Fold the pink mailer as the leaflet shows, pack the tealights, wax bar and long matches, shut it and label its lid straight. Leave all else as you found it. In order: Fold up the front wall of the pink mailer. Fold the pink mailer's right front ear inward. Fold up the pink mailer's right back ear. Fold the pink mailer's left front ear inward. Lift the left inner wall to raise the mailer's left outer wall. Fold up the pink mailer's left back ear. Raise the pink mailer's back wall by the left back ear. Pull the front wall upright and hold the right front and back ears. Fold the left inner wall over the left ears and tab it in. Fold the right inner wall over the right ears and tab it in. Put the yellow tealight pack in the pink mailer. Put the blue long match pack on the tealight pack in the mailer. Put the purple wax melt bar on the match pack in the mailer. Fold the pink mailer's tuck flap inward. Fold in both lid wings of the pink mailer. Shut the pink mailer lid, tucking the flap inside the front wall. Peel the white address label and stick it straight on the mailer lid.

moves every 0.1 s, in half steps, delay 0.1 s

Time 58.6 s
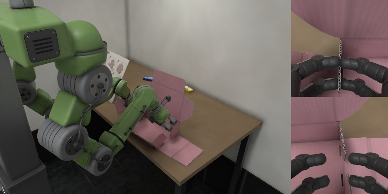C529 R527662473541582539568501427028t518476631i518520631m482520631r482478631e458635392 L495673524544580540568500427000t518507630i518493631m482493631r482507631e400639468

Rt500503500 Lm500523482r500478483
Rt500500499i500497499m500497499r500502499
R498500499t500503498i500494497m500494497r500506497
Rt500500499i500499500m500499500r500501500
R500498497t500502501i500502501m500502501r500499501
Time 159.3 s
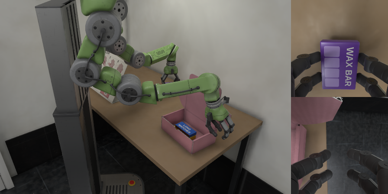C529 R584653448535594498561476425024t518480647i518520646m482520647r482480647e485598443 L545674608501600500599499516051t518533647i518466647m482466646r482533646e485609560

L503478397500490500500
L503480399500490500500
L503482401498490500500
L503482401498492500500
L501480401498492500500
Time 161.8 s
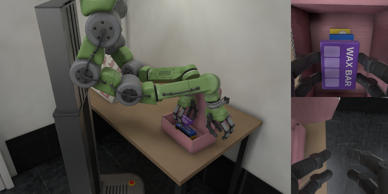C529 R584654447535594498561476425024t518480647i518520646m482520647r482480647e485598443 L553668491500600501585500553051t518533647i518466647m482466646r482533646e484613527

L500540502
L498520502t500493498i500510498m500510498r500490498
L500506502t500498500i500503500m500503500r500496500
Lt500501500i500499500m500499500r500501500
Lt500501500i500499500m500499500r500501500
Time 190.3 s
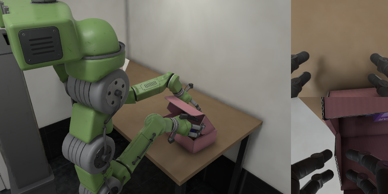C529 R558652458579539548450495587020t518482646i518518646m482518647r482482647e466643367 L566672525552582524550493414094t518555647i518445646m482445647r482556646e463623478

R451466468488500521500
R452466469483492518500t500495500i500506500m500505500r500495500 Lr500500501
R459468470474476508500t500489500i500511500m500511500r500489500
R469468477467466500500t500484500i500516500m500516500r500484500
R480464491465462499500t500485500i500516500m500516500r500484500 Lr500499500
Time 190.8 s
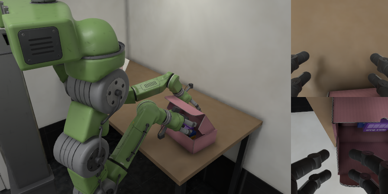C529 R546644449568557547441504580034t518475647i518524646m482524647r482476647e464640362 L566672525552582524550493414094t518555647i518445646m482445647r482556647e463623478

R490462507466462497500t500490500
R499460522466462497500
R504456530466460497500e554476569 Le500502500
R505456533466460497500
R504460535466462497500
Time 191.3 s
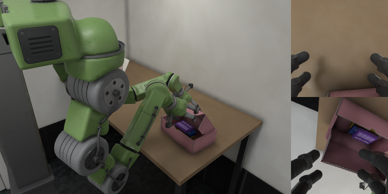C529 R544633454551571548417527549059t518462647i518538646m482537647r482463647e472637374 L566671525553582524550493414094t518555647i518445646m482445647r482555647e463623478

R506464536466462497500
R507468538466460497500
R507476543466460497500
R506482545466462497500
R510488546466462497500
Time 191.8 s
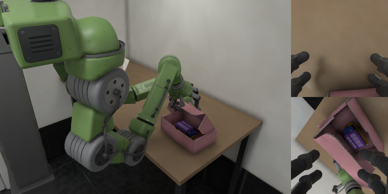C529 R546626465537584539408538505060t518462647i518538646m482538647r482463647e486625393 L566672525552582524550493414094t518555647i518445646m482445647r482555647e463623478

R510494549468460498500
R510498551469460497500
R511500552469462497500
R511500553467462496500
R508500541473470496500
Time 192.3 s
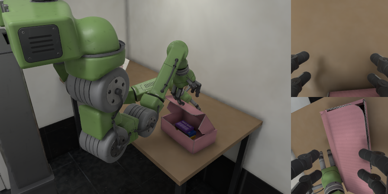C529 R550625478527594522415534460060t518462647i518538646m482538647r482463647e496610409 L566671525552582524550493414094t518555647i518445646m482445647r482555647e463623478

R502500519487484499500
hold
hold
hold
L498498499
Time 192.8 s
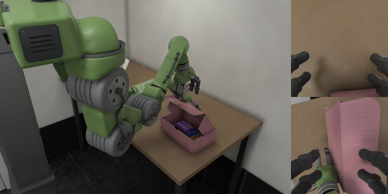C529 R550625482526595517420531448060t518462647i518538646m482538647r482463647e498604415 L566671525552582524550493414094t518555647i518445646m482445647r482555647e463623478

R498500499
R497500501
hold
hold
hold
R496512494501496498500
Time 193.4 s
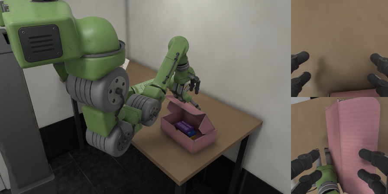C529 R550625483526595517420531448060t518462647i518538646m482538647r482463647e498604415 L566672525552582524550493414094t518555647i518445646m482445647r482555647e463623478

R491524491502492496500
R489530491503492497500
R489528491504496495500
R489530491506500492500
R488532492508500488500m500501500
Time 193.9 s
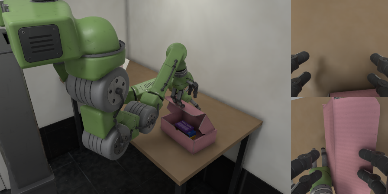C529 R548631481528594520424534445060t518462647i518538646m482537647r482463647e495610412 L566672525553582524550493414094t518555647i518445646m482445647r482555647e463623478

R494536495507500490500
R498536499505500494500i500501501m500502500
R504536502503500495500
R505536503502500496500
R507536503503500497500
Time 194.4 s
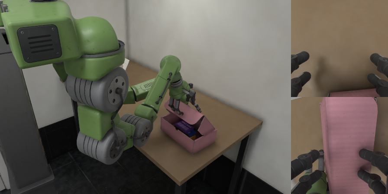C529 R548640481535590525426543447060t518462647i518538647m482538646r482463647e491619406 L566671525553582524550493414094t518555647i518445646m482445647r482555647e463623478

R509534504504500495500
R509534504
R507536503i500499500m500499500
R505536503500500500500
R505536503498500504500
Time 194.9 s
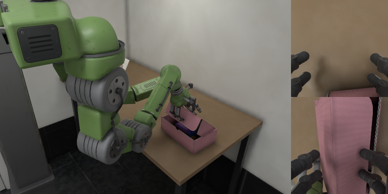C529 R550650482537589526427545448061t518462647i518539647m482539646r482463647e490623405 L566671525553582524550493414094t518555647i518445646m482445647r482555647e463623478

R504534502496500505500i500499500 Lr500501500
R502530501496500505500
R500528500495500506500m500499501
R501526498495500506500i500498500
R497520497494500508500m500498501
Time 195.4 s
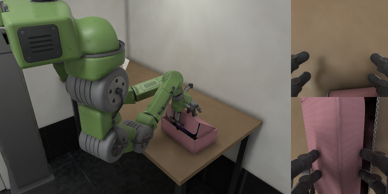C529 R550658483532592523425539447061t518462647i518539647m482539646r482462647e491624406 L566671525553582524550493414094t518555647i518445646m482445647r482555647e463623478

R495514496492500512500m500497500
R495510496491500516500t500503500i500495500m500495499r500505500
R495506496487500518500t500507499i500490499m500490498r500510499
R496508494485500519500
R494508493488500516500r500511499
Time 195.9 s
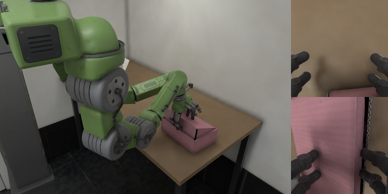C529 R549661482522596516422527444062t518461646i518539647m482539647r482461646e494621409 L566671525553582524550493414094t518555647i518445646m482445647r482555647e463623478

R494506495492500512500i500493499m500493499r500510499
Rt500504500r500510499
Rt500503500i500496499m500496500r500508500
R495504496t500502500i500498499m500498500r500506500
Rt500501500i500499500m500499500r500505500
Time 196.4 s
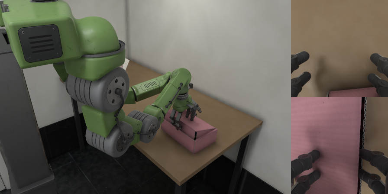C529 R548662481515598511420519443058t518463646i518537647m482537646r482460646e497618412 L566671525553582524550493414094t518555647i518445646m482445647r482556647e463623478

Rt500501500i500499500m500499500r500505500
Rt500502500i500498500m500498500r500506500 L500496500
R497508497495500506500t500503500i500496500m500497500r500507500 L508484510r500500499
R495512496491500511500t500504500i500495500m500495500r500508500 L513470524500500500500
R493516492490500513500i500495499r500509499 L500462529495496506500
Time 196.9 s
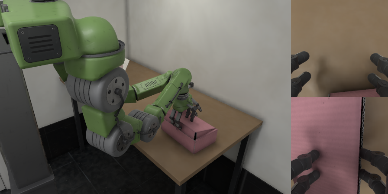C529 R548662481513599509420516443059t518462646i518538647m482538647r482459647e497618412 L567669527553581524550493414094t518555647i518445646m482445647r482556646e464622478

R489520491490500513500 L479460530491492511500r500500501
R487520490493500510500t500501500i500498500m500498500r500507500 L470460528489492515500r500500501
R489518491495500506500t500502500i500498500m500498500r500507500 L470458528489492515500
R493514492496500505500t500497500i500504501m500503500r500500501 L470458528489490515500
R497508497i500504500 L472462527489490515500
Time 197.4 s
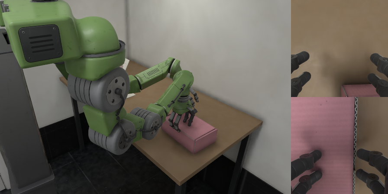C529 R546667479506600504419507442053t518466646i518534646m482534647r482463646e499617414 L561659535542589520557491418094t518555647i518445646m482445647r482556647e468615485

Rr500499500 L482476516
Rm500502500
Rr500498501 L498500499
R497506497
hold
hold
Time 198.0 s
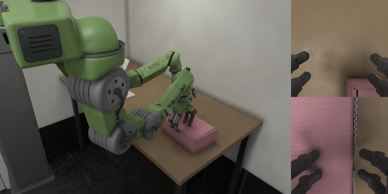C529 R546667479505600504419506442060t518462646i518538646m482538647r482463646e499617414 L558655538537591517560491420094t518555647i518445646m482445647r482556647e470611488

L500500500
L499500502
Rr500498502
hold
hold
R498468495r500497501 L465496480t500494500i500506500m500505500r500495500
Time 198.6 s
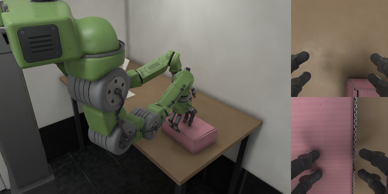C529 R546667479505600504419507442060t518462646i518538646m482538647r482463647e499617414 L558655539537591517560491420094t518555647i518445646m482445647r482556647e470610488

R500432491497500501500t500503500i500497500m500497500r500502501 L430494461502502501500t500489500i500512500m500511500r500489500
R500422485505504489500t500508500i500492500m500492500r500510499 L414492454504502502500t500489500i500512500m500512500r500489500
R497438472512508479500t500512500i500488500m500488500r500512499 L414488453503502503500t500492500i500512500m500512500r500489500
R498450466514510474500t500512500i500488500m500488500r500513499 L414490452503502503500i500512500m500512500r500488500
R503456464513510471500t500504500i500496500m500496500r500502500 L416492453t500497500i500512500m500512500r500488500
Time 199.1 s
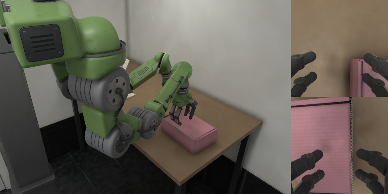C529 R546653476513599508418515445047t518469647i518532647m482532647r482469647e496615410 L542654530536591519559493419071t518544647i518457646m482456647r482545647e456620480

R506458463513510471500t500505499i500492498m500492498r500509498 L418496453501502503500t500495500i500505500m500510500r500489500
R503458464515512472500t500502500i500498500m500498500r500503500 L419498456503502503500t500491500i500505500m500505500r500495500
R503458464515512472500i500497499m500496499r500504499 L417502455503502503500t500498500
R502458463516510470500t500508498i500489497m500488497r500511497 L416504453501502503500t500493499i500513498m500511498r500489498
R502458463514510469500t500500501i500501500m500500501r500500501 L414506452501502503500t500496500i500502500m500501500r500498500
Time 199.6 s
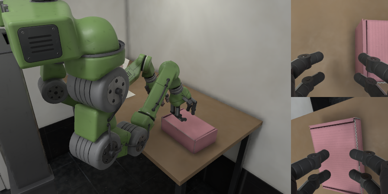C529 R548641467540590519421545458030t518477646i518524646m482523646r482477646e487622398 L519653518536591521558496418052t518536647i518468647m482468647r482532647e437627468

R502458463514512469500t500506498i500493498m500493498r500508498 L415508454503502503500t500495500
R503460464515512472500t500497501i500503502m500505502r500496502 L417510455503502503500m500496501
R504462467514510474500i500502502 L417510455503502503500
R503476479508506482500 L417510455501502503500t500499500
L423510458502502501500i500499500
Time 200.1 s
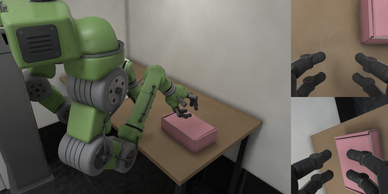C529 R550629457565572526433570474024t518480646i518520646m482520646r482481646e478628386 L497655506535591522556499417045t518531646i518470646m482470647r482530647e415629455

L451506473502502501500
R498500499 L483502490
hold
hold
hold
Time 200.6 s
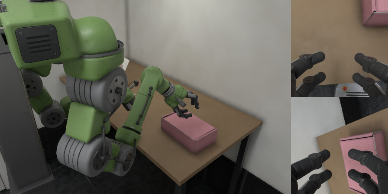C529 R550628457567569526435572475027t518479646i518521647m482521647r482479647e478628385 L486656500535591523555500416045t518531646i518470646m482470647r482530647e404629448

hold
hold
R498498499
R498498499
hold
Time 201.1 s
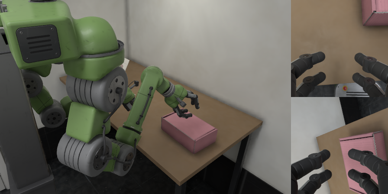C529 R550628457567569526435572475027t518479646i518521647m482521647r482479647e478628385 L486656500534591522555500416045t518531646i518470646m482470647r482530647e404629449

hold
B500502501
B501506506
B503513513
B504520520
B505527526
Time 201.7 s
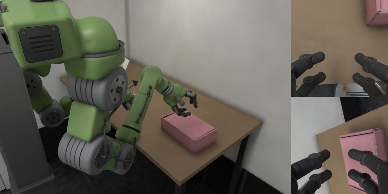C529 R548628461567569527436572474027t518479646i518521647m482521647r482479647e477628388 L484656503534591524557500418045t518531646i518470646m482470647r482530647e402629451

B506533532
B507539538
B508545544
B508550548
B509554552
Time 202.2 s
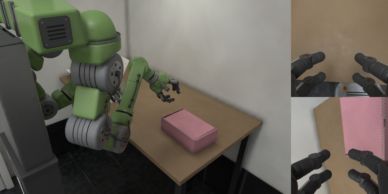C529 R531628494563569536440572466027t518479646i518521647m482521647r482479647e470628413 L462656527530591528567500426045t518531646i518470646m482470647r482530647e388629464

B509557556
B510561560
B510563562
B510565564
B509566564
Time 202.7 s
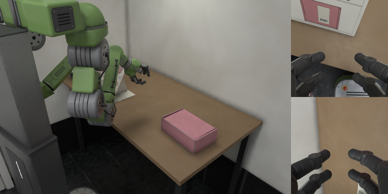C529 R495628543553569548449572453027t518479646i518521647m482521647r482479647e453628450 L420656561524591533581500442045t518531646i518470646m482470647r482530647e361629483

B510566564
B510566564
B510564563
B509563561
B509560558
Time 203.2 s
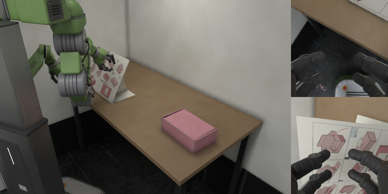C529 R441628587540569560462572442027t518479646i518521647m482521647r482479647e424628487 L364656586515591538593500463045t518531646i518470646m482470647r482530647e327628496

B509556555
B509552552
B508547547
B507543542
B507537536
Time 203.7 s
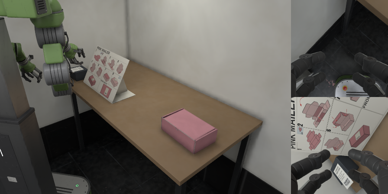C529 R389628613527569567474572436027t518479646i518521647m482521647r482479647e393628511 L314657596507591540599500483045t518531646i518470646m482470647r482530647e296628501

B506531530
B505524524
B503518518
B502511511
hold
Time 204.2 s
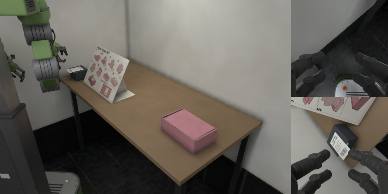C529 R360628623520569569481572433027t518479646i518521647m482521647r482479647e375628522 L288657598503591541600500494045t518531646i518470646m482470647r482530647e280629501

hold
hold
hold
L498500498
hold
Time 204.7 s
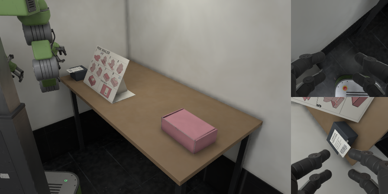C529 R359628623519569569482572433027t518479646i518521647m482521647r482479647e374628522 L287656597502591541600500495045t518531646i518470646m482470647r482530647e279629501

hold
hold
hold
R495520526500514500500
R487542554500528500500
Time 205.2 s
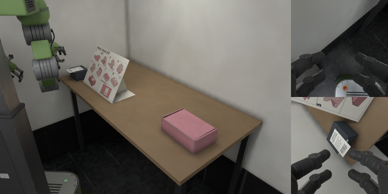C529 R359628623519569569482572433027t518479646i518521647m482521647r482479647e374628522 L286656597502591541600500495045t518531646i518470646m482470647r482530647e279629501

R481552567500532500500
R481552567500532500500
R483550567500532500500
R485550564502532502500
R485550564502532502500
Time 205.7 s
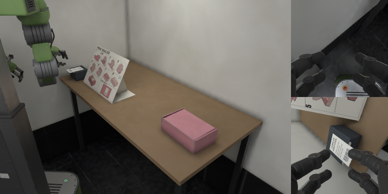C529 R355641640538570560464572440027t518479646i518521647m482521647r482479647e364627539 L286657598502591541600500495045t518531646i518470646m482470647r482530647e279629501

R485550564500532502500
R483550567500532502500
R486548562502530500500
R491528537502520502500
R498508509500506502500
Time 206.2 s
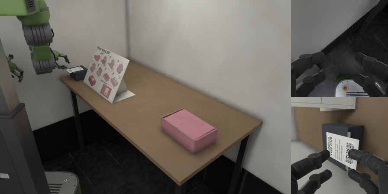C529 R351655658555569547448572455027t518479646i518521647m482521647r482479647e353617560 L286656597502591541600500495045t518531646i518470646m482470647r482530647e279629500

hold
hold
hold
hold
R500500502
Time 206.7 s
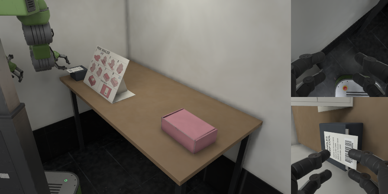C529 R351656659556569545446572456027t518479646i518521647m482521647r482479647e352616562 L286656597502591541600500495045t518531646i518470646m482470647r482530647e279628500

R502500502
hold
R502498498
hold
hold
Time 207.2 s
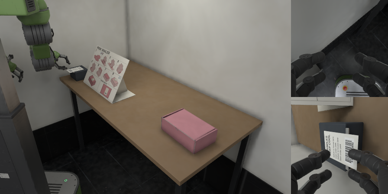C529 R351657659556570545446572456027t518479646i518521647m482522647r482479647e352616563 L286656597502591541600500495045t518531646i518470646m482470647r482530647e279628500

R502520498
R504544499
R504552499
R504546499
R507530503
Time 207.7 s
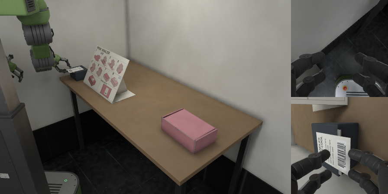C529 R351664659556570545446572456027t518479646i518521647m482521647r482479647e352617563 L286656597502591541600500495045t518531646i518470646m482470647r482530647e279629500

R514512507
R518502510
R519498512t500502500i500497500m500497500r500503500
R512492508502500500500t500504500i500495500m500495500r500505500
R504488499504500497500t500504500i500495500m500495500r500505500
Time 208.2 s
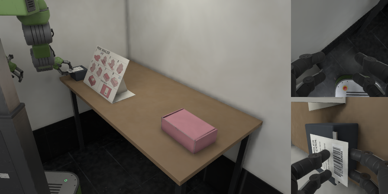C529 R354669662556570545446572456026t518479646i518521647m482521647r482479647e353617565 L286656597502591541600500495045t518531646i518470646m482470647r482530647e279628500

R497488495503500495500t500504500i500495500m500495500r500505500
R497490495503500495500t500504500i500495500m500495500r500505500
R497490496504500497500t500504500i500495500m500495500r500505500
R499494496504500497500t500504500i500495500m500495500r500505500
R499498496504500497500t500504500i500495500m500495500r500506500
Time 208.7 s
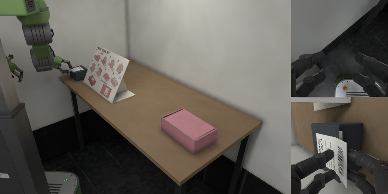C529 R354666662558566547448575458012t518485646i518514647m482514647r482487647e352617564 L286656597502591541600500495045t518531646i518470646m482470647r482530647e279628500

R499500494504500497500t500504500i500495500m500495500r500506500
R497500495502500498500t500504500i500494500m500494500r500506500
R497502496t500504501i500494500m500494500
Rt500504500r500501499
Rt500505500i500499499m500499499r500501499
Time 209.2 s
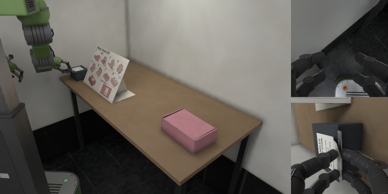C529 R353666661560564548450577460000t518491647i518507647m482507647r482493648e352618563 L286656597502591541600500495045t518531646i518470646m482470647r482530647e279628500

Rt500506497i500489495m500489495r500512495
R502498498t500511493i500480489m500481489r500522489
R502492500t500515490i500473484m500474485r500528484
R504484499i500475485r500526485
R507470503t500515492i500476486m500476486
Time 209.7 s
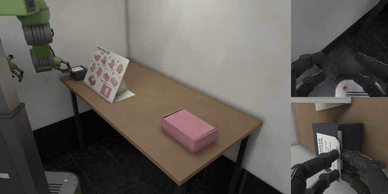C529 R354666661560564548450577460000t518493646i518505646m482505646r482494647e352618563 L286656597502591541600500495045t518531646i518470646m482470647r482530647e279629500

R509458504
R506432501498500502500
R501410496495500505500
R500400492495500507500
R502402481495500505500
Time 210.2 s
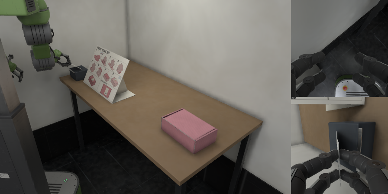C529 R355651662558566548449575458000t518494645i518504646m482505646r482494647e353615563 L286656597502591541600500495045t518531646i518470646m482470647r482530647e279628500

R507422454496490503500
R509446427496478503500
R516466407498472500500
R516478399500470498500
R515486397500470498500
